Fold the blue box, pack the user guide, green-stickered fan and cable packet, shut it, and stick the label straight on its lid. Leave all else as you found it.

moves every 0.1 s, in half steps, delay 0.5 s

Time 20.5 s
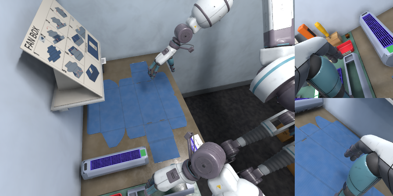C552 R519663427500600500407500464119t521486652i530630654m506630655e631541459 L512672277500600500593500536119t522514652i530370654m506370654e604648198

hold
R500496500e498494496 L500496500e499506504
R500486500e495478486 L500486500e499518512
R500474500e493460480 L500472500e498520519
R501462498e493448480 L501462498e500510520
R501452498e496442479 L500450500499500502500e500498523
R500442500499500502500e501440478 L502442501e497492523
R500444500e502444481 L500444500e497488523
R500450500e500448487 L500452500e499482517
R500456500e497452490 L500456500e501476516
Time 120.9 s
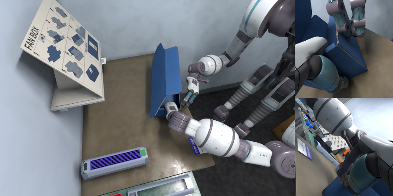C552 R550686381453570447493437423000t520550648i532560653m505560652e657695500 L527705373487598515512517402005t519453653i530429653m506425654e635666298

Rt504524490i499484491m501492495 Lt504492498i501500500m500501500
Rt503514494i499489495m500497498 Lt503483494i500507498m500504499
Rt503507497i503493497m500499500 Lt504472488i500515494m501508497
Rt503499500i505497500m500502501 Lt504465484i499520492m501511495
Rt501492502i501503501m500504502 Lt505466484
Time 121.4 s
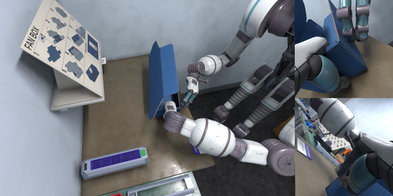C552 R550686381453570447493437423000t520549649i531559653m506560652e657695500 L527702373495598519507519402005t520453653i529428653m506426653e631663299

Rt500488503i500506502m500505502
hold
Rt501504499i499497499m500498499
Rt503522493i499485493m501492496
Rt504532487i498478489m501489494
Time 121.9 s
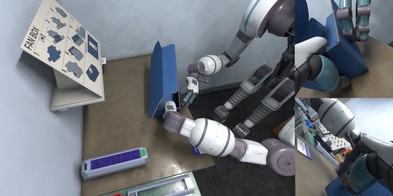C552 R550686381453570447493437423000t520549648i532560653m506560652e657695500 L527702373496598519507519402003t521452652i529429653m506426653e630663299

Rt503524490i498484492m501492496
Rt503514494i498490495m500497498
Rt503506498i503493497m500499500
Rt503499500i505497499m500502501
Rt501492502i501503501m500504502 L500502500
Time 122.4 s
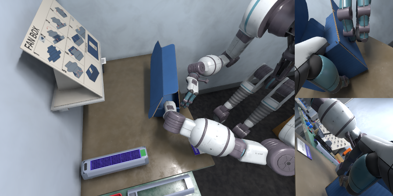C552 R550686381453570447493437423000t521547649i531560653m506561653e657695500 L527702373496598519507519402003t520452652i528429653m506426653e630663299

Rt500488503i500506503m500505503 L500508500499498502500
Rm500504502 L502512501496498499500
Rt501504499i499496499m500499499 L502514501494500501500
Rt503522493i499484492m500493496 L500516503496500499500
Rt504532487i498477488m501490494 L499520502494500498500
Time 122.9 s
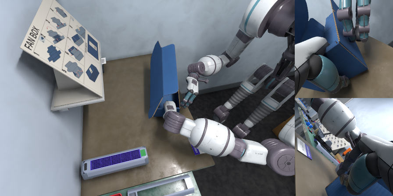C552 R550686381453570447493437423000t520549648i531560653m506560652e657695500 L527702373496598519507519402003t520452652i528429653m506426653e630663299

Rt503524490i498484491m501493496 L498522499494500498500
Rt502514494i498490495m501498499 L498524499494500498500
Rt503507497i502493497m500501500 L498528499495498496500
Rt502499500i503498500m499503502 L498532499494500495500
Rt500492502i500503501m499504502 L500534497495500496500
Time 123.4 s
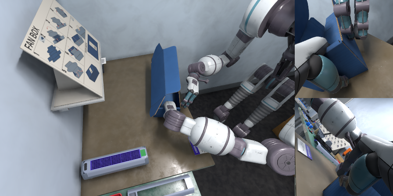C552 R550686381453570447493437423000t521549648i532559652m506558651e657695500 L527704374495599514508515401003t520451652i528429653m506426653e630663299

Rt499488503i500506502m499505503
hold
Rt501504499i499497499m500500501
Rt503522493i498485494m501495498
Rt505532487i498478489m501492495
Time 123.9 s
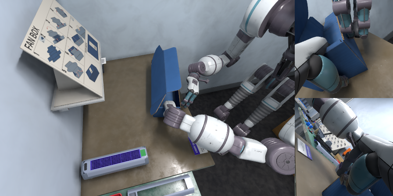C552 R550686381453570447493437423000t520550648i532560653m506560652e657695500 L527705374495599509508509401003t520451652i528429653m506426653e629662300

Rt504525490
Rt503516493i499487493m500496497 L496504499500500500500t505472488i501517493m500508497
Rt504509496i504491496m500499499 L497508498500500497500t502488496i501507498m500504499
Rt503502499i503496499m500501501 L500514497t500500499i499500500m500500499
Rt500494501i498503501m500504502 L502508497501498496500t499500500i499499500m500499500
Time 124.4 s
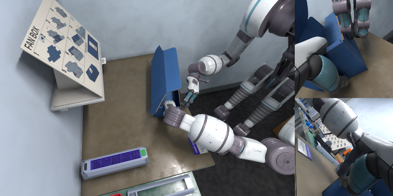C552 R550686381453570447493437423000t520547649i531560653m506560653e657695500 L527705374495600508507508401003t520451652i528429653m506426653e628662300

Rt499488503i499507503m500506503 L502500497t500500499i499499500
L501492496508500499500t501500500i500499500m500499500
Rt500495502i500501501m500503502 L502490494516500502500
Rt502514496i499489495m500497499 L502490494522500504500
Rt505529490i497479490m501491496 L504490495525500504500i500500499
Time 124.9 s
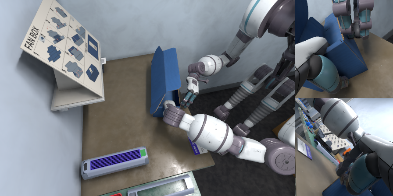C552 R550686381453570447493437423000t520550648i532560653m505559651e657695500 L527705374495600507507508401006t520453652i528428654m506425653e628661299

Rt505530489i498480490m501490495 L502490494528500504500
Rt504519493i499487494m501495497 L501492496528502504500t501496498
Rt503511496i501491496m500498499 L500496497518502503500
Rt502503499i500496498m499500500 L500498500509500502500t501495498
Rt500495501i496505502m499502501 Lt502498500i502496501m500499501
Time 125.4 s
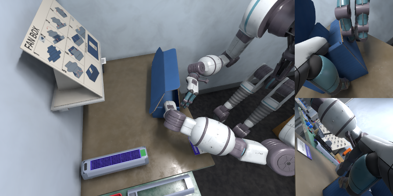C552 R550686381453570447493437423000t520546649i531559653m506561653e657695500 L527702373494598517508518402011t519456653i528426654m506423653e630663299

Rt500488503i498507503m500504502 Lt503492498i502500500m500501500
Rt501488503i500506502m500504502 Lt503486496i501505499m500503499
Lt503482495i500509498m500505498
Rt501508498i499494497m500498499 L500502500t502484495i500506498
Rt503524492i498484493m501493497 L502506501t502490497i500502499
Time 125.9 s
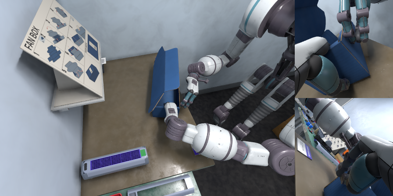C552 R550686381453570447493437423000t519551648i532559653m505560652e657695500 L527701373492594532507532406013t519457652i528426653m506423653e635667300

Rt504532487i498478489m501490494 L502512501t501494499i500501500m500501500
Rt504524490i499484492m501493496 L500516500t501496499i500500501
Rt503514494i499489495m500497498 L498518499t501498500i500499501
Rt504507497i504493497m501500500 L498520499t501500500i500499500m501500500
Rt503500499i505497499m500502501 L500522500t501502500i500498500
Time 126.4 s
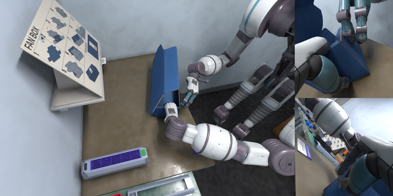C552 R550686381453570447493437423000t520544650i531562653m505562653e657695500 L527701373492595532507532406006t521453652i529428653m506424653e635667300

Rt501492502i501503501m500504502 L500524500t500502500
Rt500488503i500506503m499505503 L498530499i500498500
Rm499504502 L500536497t501500500m499500500
Rt501504499i499496499m500499500 L500540497t501496499i500501500
Rt503522493i498484493m501494497 L500544497t501493499i500503500m500502500
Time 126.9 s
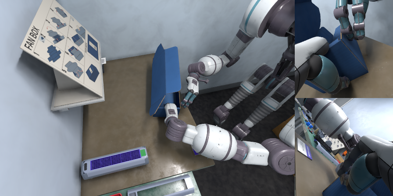C552 R550686381453570447493437423000t520550648i531560653m506559652e657695500 L527703373492594532507533406008t521453652i529426654m506423654e635668301

Rt504533487i498478488m501490494 L500548497t501491498i500505499m500503499
Rt503525490i499484491m501493496 Lt501493498i500503499m500502499
Rt503515494i500489494m500497498 L500548500t501496499i500501500
Rt503507497i504492497m501500500 Lt501499500i500499501m500501500
Rt502500500i504497499m500502501 L500550500t501500500
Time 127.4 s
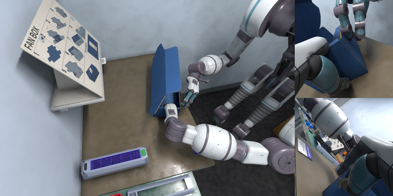C552 R550686381453570447493437423000t521542650i531562654m505562654e657695500 L527704374492594533507533406010t521454652i529424654m506423654e635668302

Rt500492502i499503501m500504502 Lt501501500i500498500
Rt499488503i499506502m499505502 Lm501500500
Ri500505502 Lt500501500
Rt501504499i499497499m500500501
Rt503522492i499485493m501494497 Lt500501501i500499501
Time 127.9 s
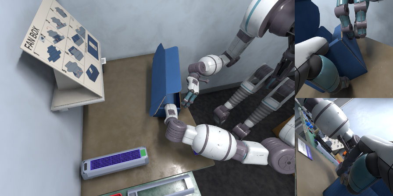C552 R551686381453570447493437423000t520550648i533560653m506559652e657695500 L527704373493594533507533406008t521453652i530425654m506423654e635668302

Rt505532487i498478489m501490495 Lm499500500
Rt504525489i498483491 L498550499499500502500
Rt503516493i498488494m500496497
Rt504509496i502492496m501499499
Rt503502500i502496499m500501501 L498546499t500501500
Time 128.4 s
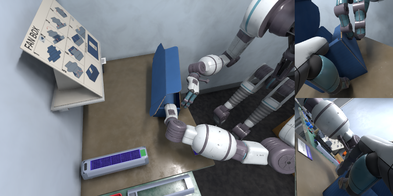C552 R551686381453570447493437423000t520543650i531563654m505562653e657695500 L527704373493594533507533406011t521454652i530424654m507423654e634668302

R491502498t500494502i498503502m500503502 L498540499t500503500i500499500m500499500
R490502500t500488504i499506503m500505503 L498532499t500507500
R490504500t500489503i500506502m500505502 L501526498t500507500i500498500m500498500
R491504498t500497501i500501500m500502501 L501518498m500499500
R491502498t502516495i499489495m500496498 L501512498
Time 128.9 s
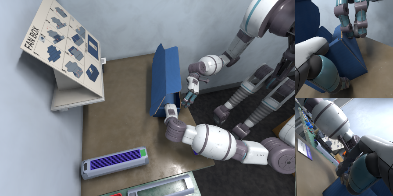C552 R551686381453570447493437423000t520551647i533559652m506559652e657695500 L527704373493594532507533406012t521455653i530423655m506422654e634668302

Rt504530489i498479490m501492496 L501506498
R493502500t504529488i498480490m501492496 L501498498
R493502500500502500500t504518492i500486493m501495497 L500496497
Rt504511496i504491496m500498499 L500498497
Rt502503498i501496498m499501500
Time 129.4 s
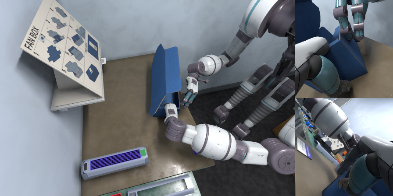C552 R549686381453570447493437423001t520541651i531564655m506561653e657695500 L527703374493594532507532406021t521463653i530421655m505421655e635668302

Rt500495502i496504502m499503502 Lt501499500
Rt500488503i499507503m499505502 Li501501499
hold
Rt501497501i500501500m500502501 L500508500t501498499m501501499
Rt502516495i499489495m501497498 L500514500
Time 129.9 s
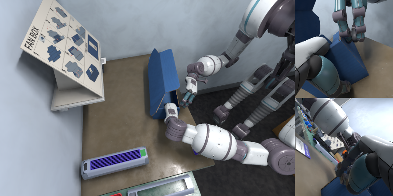C552 R548686381452570447492437423000t520551648i534557652m506559652e656695499 L527702373492595532507532406023t521464653i530420655m505420655e635668301

Rt504530489i498480490m501492496 L502518501
Rt504529488i498481490m501492495 L500520500i499498500
Rt504518493i500486493m500495498 L500526500t501494499i499502500m500501500
Rt504511496i504490496m500498499 L500528500t501487497i499506498m500503499
Rt502503499i502495499m500501501 L500532500t502481495i500511497m500506498
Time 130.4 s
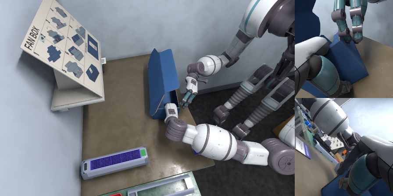C552 R548686381452570447492437423001t520541651i531564654m505562653e656695499 L527703373492594532507533406023t521464653i531421654m506420654e635668301

Rt500495501i497503501m500503501 L500532500t502478494i500511497m500506498
Rt500488503i498506502m500504502 L502534501t503472490i500513496m500507498
L500534503t503474490i500510496m500504498
Rt501496501i500502501m500501501 Lt503477492i500510497m500505499
Rt502515495i499490496m501495498 Lt503476492
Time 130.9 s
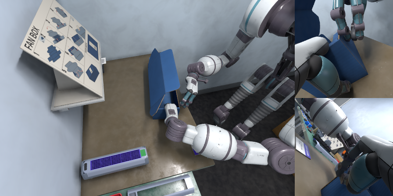C552 R549686381452570447492437423000t520551648i534558652m505559652e656695499 L527703373492594532507532406020t521463653i530422654m506421654e635669302

Rt504530488i498480490m501490495 Lt504473490i499512496m500506498
Rt504529488i498480490m501490495 Lt503474491i499511496m500505498
Rt503518493i500487493m500495497 Lt503477492i499509496m500504498
Rt504510496i503491496m500499499 Lt503475491i500510496
Rt502503499i501496498m500501500 Lt505467487i500515494m500507497
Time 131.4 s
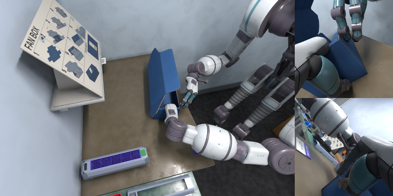C552 R549686381452570447492437423002t520541651i531564654m505563654e656695499 L527704373492595531507532405012t521460652i530428653m506426653e635668302

Rt500494502i496504502m500503501 Lt505466486i500516494
Rt500488503i498507503m500504502 Lt505465486i500517494m500509497
Rt500488503
Rt501496501i500501500m500501501
Rt502515495i499489495m501495497 Lt504468487i499515494m501507497
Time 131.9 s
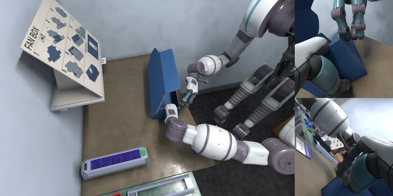C552 R549686381452570447492437423000t520551648i534557652m505559652e656695499 L527704373493595531507532405012t521460652i529428652m506427653e635668302

Rt504530489i498480490m501490495 Lt504470489i499513495m501506498
Rt504529488i498481490 Lt504473490i499511496m500505498
Rt504518493i500486494m500495498 Lt503474491i499510496
Rt504511496i503491496m500498499 Lt503475491m500504498
Rt502503499i500496498m500501500 Lt503476492i499509496
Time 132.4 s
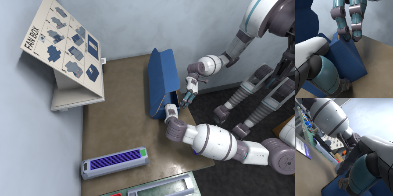C552 R549686381452570447492437423003t520540651i531564655m505563654e656695499 L527704373492595531507531405010t521459652i531429653m506428653e635668301

Rt500494502i496505502m500503501 Lt504468488i499514494m501507497
Rt500487503i498507503m500504502 Lt505465486i500516493m500508497
hold
Li500517493
Rt501508498i500493497m501498499
